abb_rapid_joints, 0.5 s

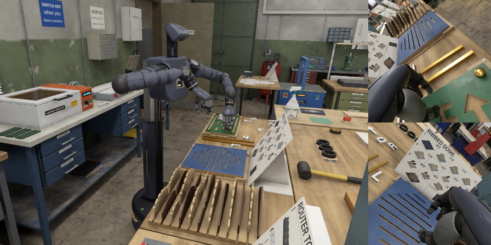R joints 82 86 -71 134 77 -67 34, 426 -290 271, 0 0 -100, 96 29 0, 19, tips 15 23 125, 15 71 125, 6 44 74, -10 40 66, -21 39 59. L joints 57 59 -83 120 77 -41 -19, 403 119 71, 1 -6 -100, -27 96 -6, 14, tips 15 -26 124, 15 -67 125, 6 -44 74, -10 -40 66, -21 -39 60. Torso joints 780. Base. Camera 961 -1477 653, -46 83 -32, 87 49 2
T_ROB_R: MoveAbsJ [81.7,86.0,-71.1,134.3,76.8,-66.6,34.5], vmax, fine, tool0;
T_ROB_R: g_MoveTo 19.4;
T_ROB_R: Set_thumb [14.5,22.9,124.6];
T_ROB_R: Set_index [15.0,70.9,125.3];
T_ROB_R: Set_middle [6.4,43.7,73.9];
T_ROB_R: Set_ring [-10.0,40.3,65.8];
T_ROB_R: Set_little [-21.3,39.1,59.4];
T_ROB_L: MoveAbsJ [57.5,58.6,-83.3,119.8,77.2,-41.0,-18.5], vmax, fine, tool0;
T_ROB_L: g_MoveTo 14.3;
T_ROB_L: Set_thumb [15.0,-26.0,124.1];
T_ROB_L: Set_index [15.3,-67.0,125.1];
T_ROB_L: Set_middle [5.9,-43.7,74.4];
T_ROB_L: Set_ring [-9.6,-40.4,65.8];
T_ROB_L: Set_little [-21.2,-38.8,59.7];
Set_torso [780.1];
Set_base [0.0,0.0,0.0];

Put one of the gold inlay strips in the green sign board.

T_ROB_R: MoveAbsJ [81.7,86.0,-71.1,134.4,76.8,-66.6,34.5], vmax, fine, tool0;
T_ROB_R: g_MoveTo 19.6;
T_ROB_R: Set_thumb [14.7,22.3,123.8];
T_ROB_R: Set_index [14.8,70.5,125.2];
T_ROB_R: Set_middle [6.3,44.0,73.6];
T_ROB_R: Set_ring [-10.2,40.0,65.6];
T_ROB_R: Set_little [-20.8,39.2,59.1];
T_ROB_L: MoveAbsJ [56.9,43.7,-83.2,116.0,63.8,-45.6,-3.5], vmax, fine, tool0;
T_ROB_L: g_MoveTo 14.5;
T_ROB_L: Set_thumb [15.2,-25.9,124.1];
T_ROB_L: Set_index [15.0,-67.4,125.1];
T_ROB_L: Set_middle [5.7,-43.6,74.4];
T_ROB_L: Set_ring [-9.6,-40.3,65.1];
T_ROB_L: Set_little [-20.7,-38.8,59.2];
